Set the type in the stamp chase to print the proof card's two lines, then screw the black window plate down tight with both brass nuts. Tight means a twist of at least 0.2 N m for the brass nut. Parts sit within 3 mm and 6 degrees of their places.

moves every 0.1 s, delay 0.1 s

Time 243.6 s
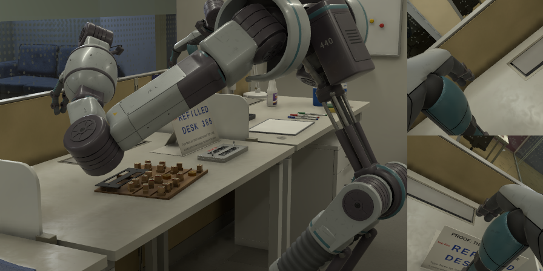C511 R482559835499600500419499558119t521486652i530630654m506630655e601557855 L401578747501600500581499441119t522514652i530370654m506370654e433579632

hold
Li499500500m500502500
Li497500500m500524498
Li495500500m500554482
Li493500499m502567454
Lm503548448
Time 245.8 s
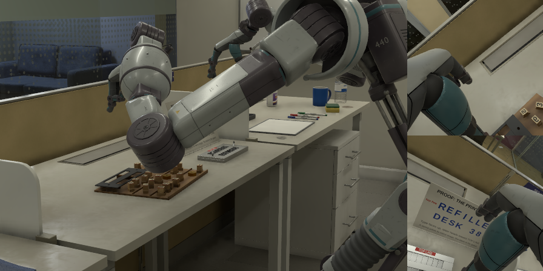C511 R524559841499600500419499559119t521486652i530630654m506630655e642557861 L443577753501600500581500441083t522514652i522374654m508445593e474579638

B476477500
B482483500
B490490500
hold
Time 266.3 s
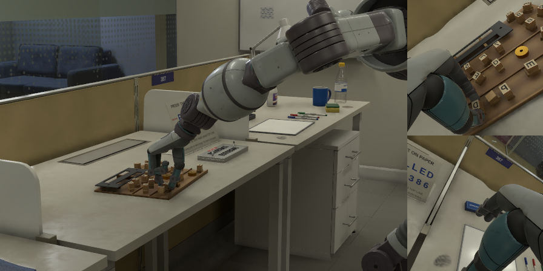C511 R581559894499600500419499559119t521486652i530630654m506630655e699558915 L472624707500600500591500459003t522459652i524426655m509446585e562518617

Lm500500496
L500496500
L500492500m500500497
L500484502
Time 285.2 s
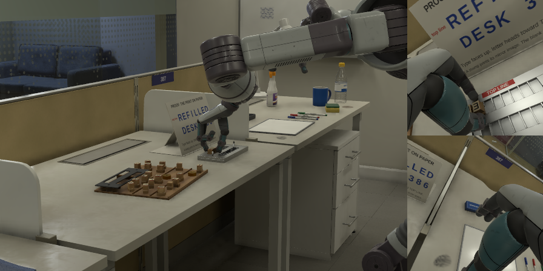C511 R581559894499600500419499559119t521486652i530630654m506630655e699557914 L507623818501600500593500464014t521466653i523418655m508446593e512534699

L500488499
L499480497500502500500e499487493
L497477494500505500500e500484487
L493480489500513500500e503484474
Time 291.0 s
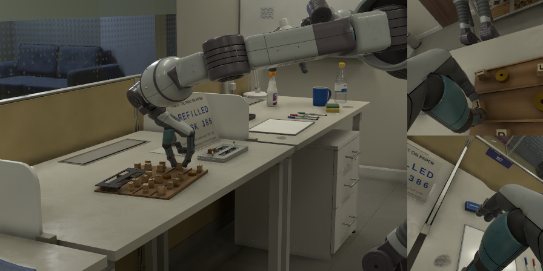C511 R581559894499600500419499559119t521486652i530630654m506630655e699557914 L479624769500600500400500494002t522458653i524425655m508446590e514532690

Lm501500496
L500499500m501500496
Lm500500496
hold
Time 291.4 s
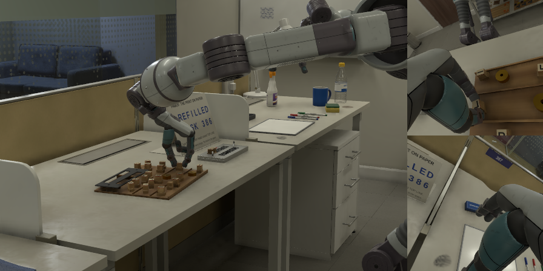C511 R581559894499600500419499559119t521486652i530630654m506630655e699557914 L479624769500600500400500494002t521458653i524425655m509446585e514532689

L500497500m500500496
L500492500
L501483501500499500500m500499497
L502476503500497500500
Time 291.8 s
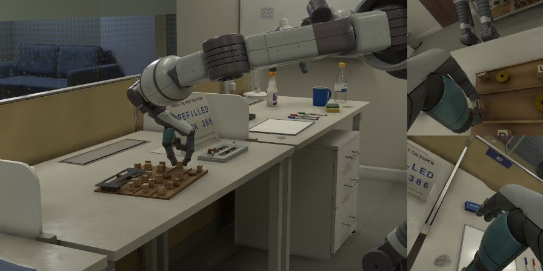C511 R581559894499600500419499559119t521486652i530630654m506630655e699557914 L479622769500600500400500494002t521458653i524425655m509446581e514531689

L505475509499491500500
L508481516499482500500
L511488522498473500500e503495488
L513493524498467499500e504495485
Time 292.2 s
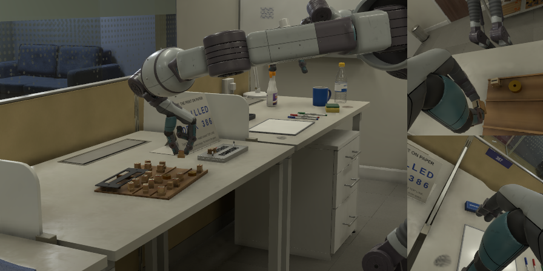C511 R581559894499600500419499559119t521486652i530630654m506630655e699557914 L482613774499600498403499477002t521458653i524425655m509445580e514529685

L513494525498463500500e505495481
L514496524499462500500e506495478
L514496525499462501500
L514497525499462502500
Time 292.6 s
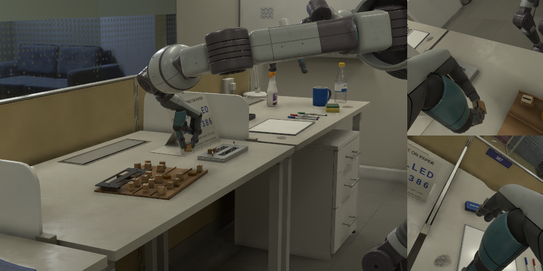C511 R581559894499600500419499559119t521486652i530630654m506630655e699557914 L487611783501600494426496433002t521458653i524425655m509445580e516526678

L514498526499462502500
L514498525499463502500e503488489
L513498524499465503500
L511498522499468504500
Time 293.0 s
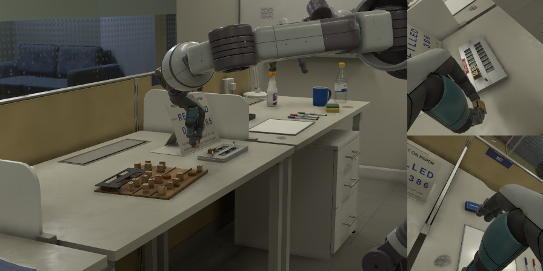C511 R581559894499600500419499559119t521486652i530630654m506630655e699557914 L493610794503599490470491405002t521458653i524425655m509445580e517522674

L511499520499470503500
L511499520498471503500
L512499520498471504500e497501509
L512499521498470504500e497514511
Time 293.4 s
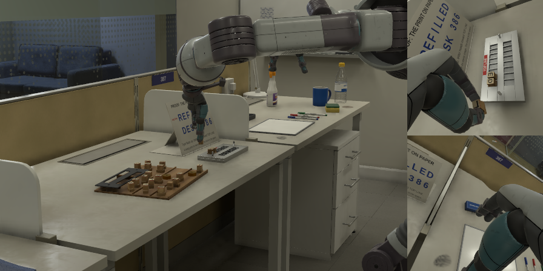C511 R581559894499600500419499559119t521486652i530630654m506630655e699557914 L497609802503599487512486402002t521458653i524425655m509445580e516519677

L512500522498468505500e497526514
L512500524497466505500e494526525
L513500526497465506500
L514501527497464507500t503488497m500499499
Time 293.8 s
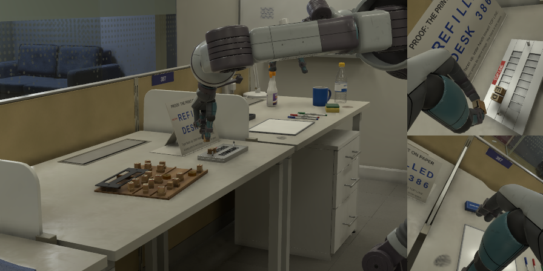C511 R581559894499600500419499559119t521486652i530630654m506630655e699557914 L502609810505599485554484418002t521458653i524425655m509445580e514528686

L513502526496465507500
L513504524496468506500
L512510522496475505500e496511552
L510515518497482505500e498510543
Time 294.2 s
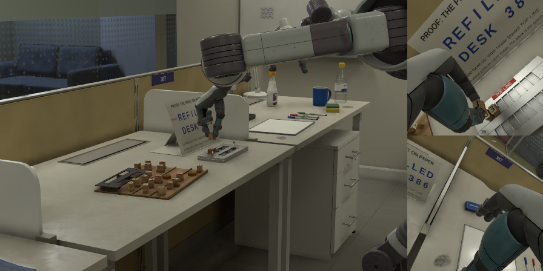C511 R581559894499600500419499559119t521486652i530630654m506630655e699557914 L507610820506598482587486452003t522458653i524425655m509444579e511533705

L506516511498490503500e500508527
L503515504
L500508500499500501500
hold
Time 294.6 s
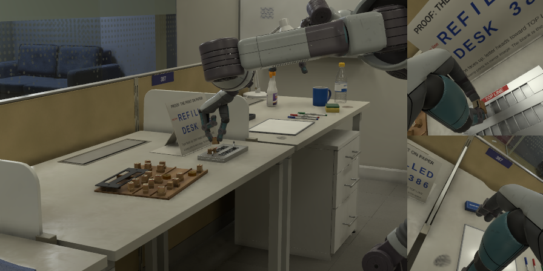C511 R581559894499600500419499559119t521486652i530630654m506630655e699557914 L509616824505598481592488463003t522458653i524425655m509444579e511536712

hold
hold
hold
hold
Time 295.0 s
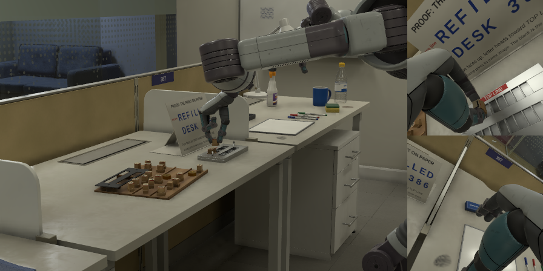C511 R581559894499600500419499559119t521486652i530630654m506630655e699557914 L509616824504598480592489463003t522458653i524425655m509444579e511536712

L499501499501500502500
L499503499501499502500
L500505499
L500506499
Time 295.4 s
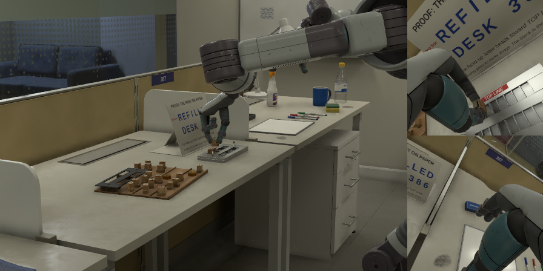C511 R581559894499600500419499559119t521486652i530630654m506630655e699557914 L509617824503598481593490463003t522458653i524425655m509444579e511537712

L500506499
L500506499
L500506499
L501506499
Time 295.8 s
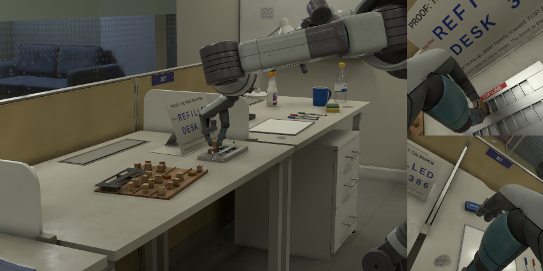C511 R581559894499600500419499559119t521486652i530630654m506630655e699557914 L509620823503598481593490464003t522458653i524425655m509444579e512538712

L501506500
L500504501
L499503502
L499501502502500501500
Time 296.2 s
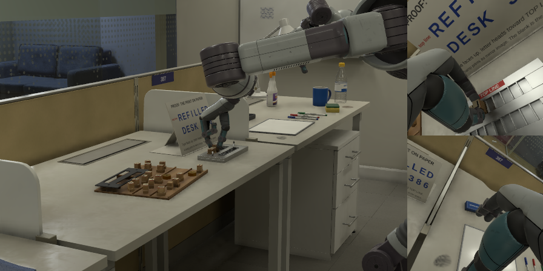C511 R581559894499600500419499559119t521486652i530630654m506630655e699557914 L509622823503598481593490464003t522458653i524425655m509444579e512539712

L500502499507500502500
L500502496511500502500
L500504494512500500500e503504474
L500504495510500499500
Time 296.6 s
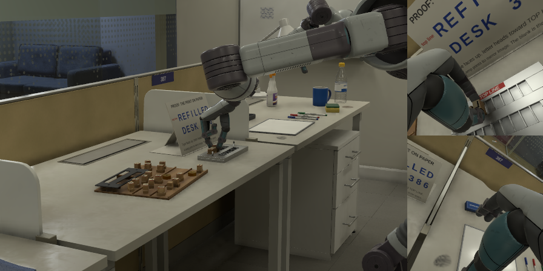C511 R581559894499600500419499559119t521486652i530630654m506630655e700557914 L509622823501600493593496463003t522458653i524425654m509444579e513541705

L499503497506500499500
L500502499
L500501500501500500500
hold
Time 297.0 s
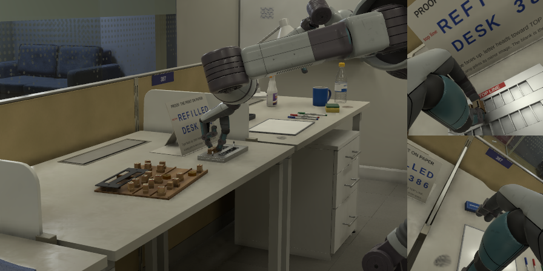C511 R581559894499600500419499559119t521486652i530630654m506630655e700557914 L509623822502600498593498463003t522458653i524425654m509444579e513542702

hold
Lt501493498i501507498
Lt500499500i500501500
Lt500501500i500499500
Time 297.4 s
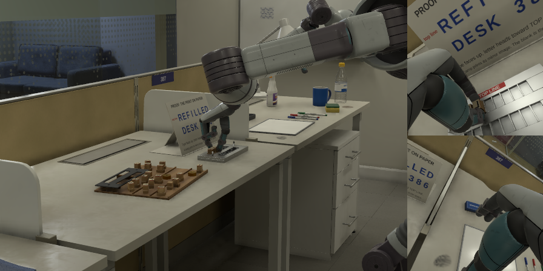C511 R581559894499600500419499559119t521486652i530630654m506630655e699557914 L509623822502600498593498463004t522459653i524425655m509444579e513542702

hold
Lt500501500i500499500
Li500499500
Lt500504500i499496500
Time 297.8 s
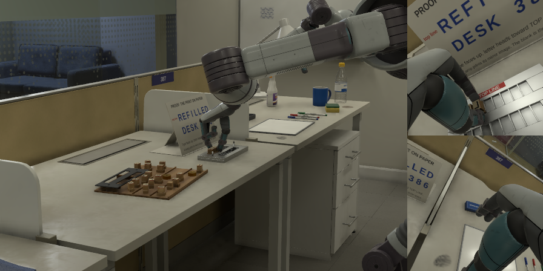C511 R581559894499600500419499559119t521486652i530630654m506630655e699557914 L509623822502600498593498463007t522461653i524423655m509444579e513542702

Lt500507500i499494500m500502504
Lt500506500m500501504
Lt500503500m500501510
Lm500502506
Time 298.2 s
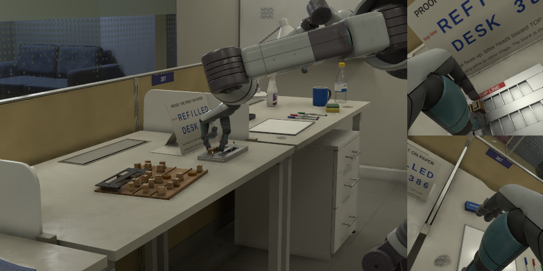C511 R581559894499600500419499559119t521486652i530630654m506630655e699557914 L509623822502600498593498463015t522467653i523417655m509446584e513542702

Lm500500508
Lm500499505
Lm500500503
Lm500500502
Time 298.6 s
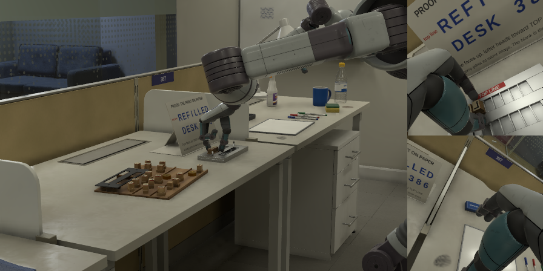C511 R581559894499600500419499559119t521486652i530630654m506630655e699557914 L509623822502600498593498463015t521467653i523417655m509446592e513542702

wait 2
L500493500
L500486499
L498478496
L494476490500497500500e498486489
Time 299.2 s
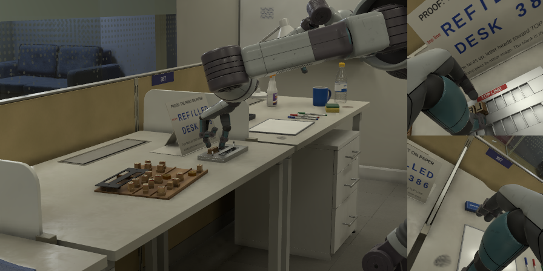C511 R581559894499600500419499559119t521486652i530630654m506630655e699557914 L509619822502600498593498463015t522467653i523417655m509446593e513540700

L486478476500490500500e500486481
L478486461500482500500e503491474
L470493449500473500500e505495471
L467498441499466500500e505497473
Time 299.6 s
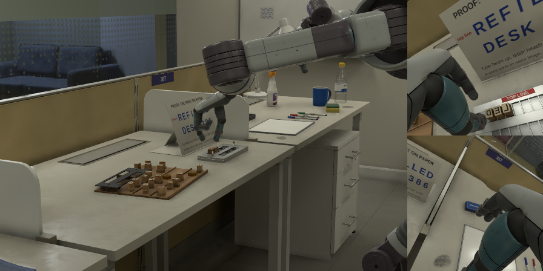C511 R581559894499600500419499559119t521486652i530630654m506630655e700557914 L501612808502600499599498485015t522467653i523417655m509446593e514536691

L464500438499462500500e506499475
L464500439499461501500e506500477
L464501439499461501500e506500480
L465502438499461501500e506500481
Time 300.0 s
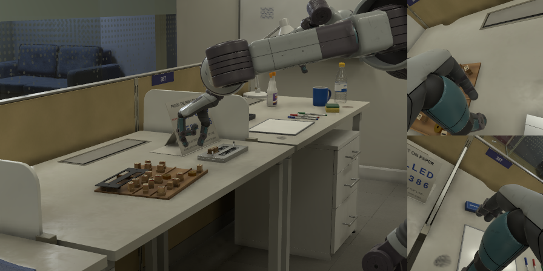C511 R581559894499600500419499559119t521486652i530630654m506630655e699557914 L487612783502600500593498537015t522467653i523417655m509446593e517535680

L464501438499461501500e506499483
L464501438499461500500e506500484
L464501438499461500500e506500485
L465502438499461500500e505500487
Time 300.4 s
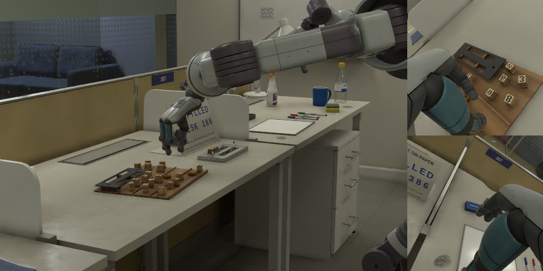C511 R581559894499600500419499559119t521486652i530630654m506630655e699557914 L472612758501600501560499580015t522467653i523417655m509446593e520535672

L466502441499463500500e504500490
L468505444499466500500e504501491
L473509453499475500500e503502494
L479512464499485501500
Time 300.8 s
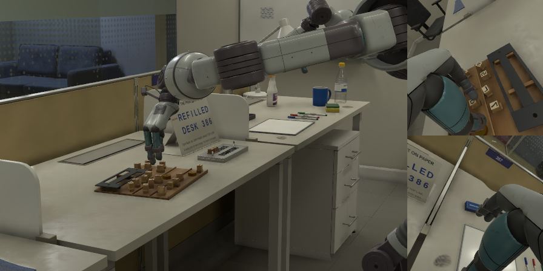C511 R581559894499600500419499559119t521486652i530630654m506630655e699557914 L459614736501600501518499598015t522467653i523417655m509446593e522535668

L488513479499493501500
L495511490
L499507498
hold
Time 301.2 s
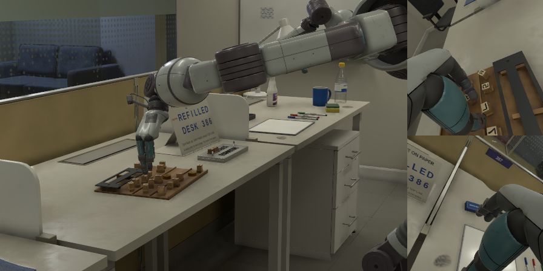C511 R581559894499600500419499559119t521486652i530630654m506630655e699557914 L456618730500600500512500599015t522467653i523417655m509446593e522536667

hold
hold
L497503500
L494506499
L495510499
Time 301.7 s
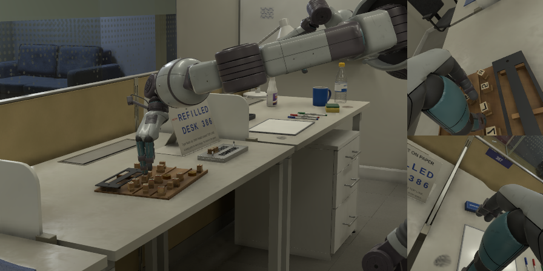C511 R581559894499600500419499559119t521486652i530630654m506630655e699557914 L455619730500600500512500599015t522467653i523417655m509446593e522537668

L498512500
L500512500
L500509500
hold
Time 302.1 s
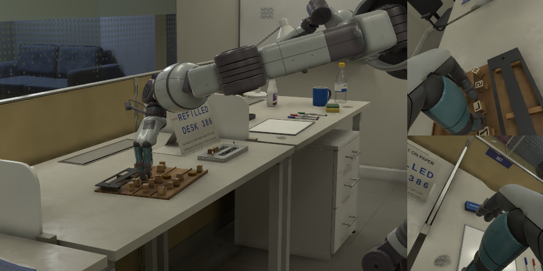C511 R581559894499600500419499559119t521486652i530630654m506630655e699557914 L455624730500600500512500599015t522467653i523417655m509446593e522539669

hold
hold
Lt500498500i500502500
Lt500495500i500505500
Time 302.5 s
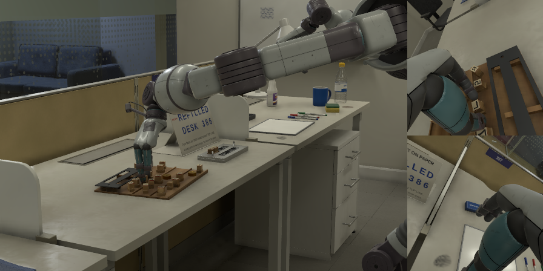C511 R581559894499600500419499559119t521486652i530630654m506630655e699557914 L455624730500600500512500599015t522467653i523417655m509446593e522539669

Lt500495500
Lt500495500i501505500
Lt500495500i501505500
Lt500496500i501505500
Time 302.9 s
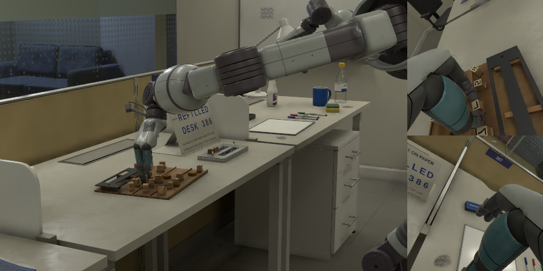C511 R581559894499600500419499559119t521486652i530630654m506630655e699557914 L455624730500600500512500599006t522461653i524423655m509446593e522539669

Lt500498500i500503500
Lt500496498i500505498m500500499
Lt500490497i501510497m500500496
Lt501486495i502513495
